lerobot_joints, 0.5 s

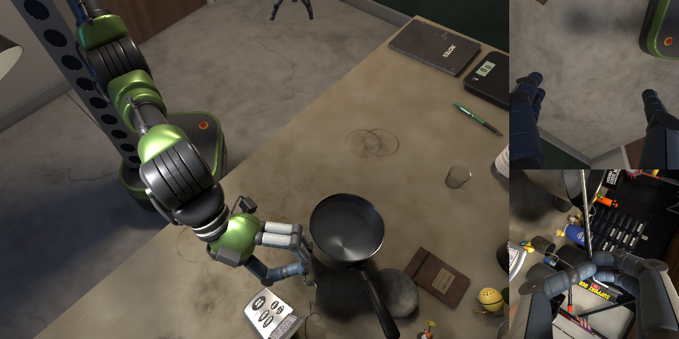R joints 59 44 63 8 -71 -57, 574 -849 1082, 90 -29 -34, 42 34 84, 0, tips 0 -6 129, 12 6 131, -12 6 131. L joints 0 39 36 0 -115 0, 600 220 785, 0 0 -100, -100 0 0, 126, tips 0 75 145, 12 -74 147, -12 -74 147. Torso joints 656. Camera 542 -1003 1602, -8 54 -84, 100 1 -8
{"right_j1.pos": 59.2, "right_j2.pos": 43.9, "right_j3.pos": 63.3, "right_j4.pos": 7.9, "right_j5.pos": -70.7, "right_j6.pos": -57.2, "right_grip.pos": 0, "right_thumb_x.pos": 0.0, "right_thumb_y.pos": -6.1, "right_thumb_z.pos": 128.6, "right_index_x.pos": 11.5, "right_index_y.pos": 6.1, "right_index_z.pos": 130.7, "right_middle_x.pos": -11.5, "right_middle_y.pos": 6.0, "right_middle_z.pos": 130.8, "left_j1.pos": 0.1, "left_j2.pos": 39.3, "left_j3.pos": 36.1, "left_j4.pos": 0.0, "left_j5.pos": -115.4, "left_j6.pos": -0.1, "left_grip.pos": 100, "left_thumb_x.pos": 0.0, "left_thumb_y.pos": 75.2, "left_thumb_z.pos": 145.4, "left_index_x.pos": 11.5, "left_index_y.pos": -74.1, "left_index_z.pos": 146.5, "left_middle_x.pos": -11.5, "left_middle_y.pos": -74.1, "left_middle_z.pos": 146.5, "t1.pos": 656.0}

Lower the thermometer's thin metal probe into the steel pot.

{"right_j1.pos": 52.1, "right_j2.pos": 38.0, "right_j3.pos": 64.9, "right_j4.pos": -9.1, "right_j5.pos": -54.3, "right_j6.pos": -32.2, "right_grip.pos": 0, "right_thumb_x.pos": 0.0, "right_thumb_y.pos": 5.9, "right_thumb_z.pos": 119.7, "right_index_x.pos": 11.5, "right_index_y.pos": -3.9, "right_index_z.pos": 124.7, "right_middle_x.pos": -11.5, "right_middle_y.pos": -4.0, "right_middle_z.pos": 124.8, "left_j1.pos": 0.1, "left_j2.pos": 39.3, "left_j3.pos": 36.2, "left_j4.pos": 0.0, "left_j5.pos": -115.4, "left_j6.pos": -0.1, "left_grip.pos": 100, "left_thumb_x.pos": 0.0, "left_thumb_y.pos": 75.2, "left_thumb_z.pos": 145.4, "left_index_x.pos": 11.5, "left_index_y.pos": -74.1, "left_index_z.pos": 146.5, "left_middle_x.pos": -11.5, "left_middle_y.pos": -74.1, "left_middle_z.pos": 146.5, "t1.pos": 656.1}
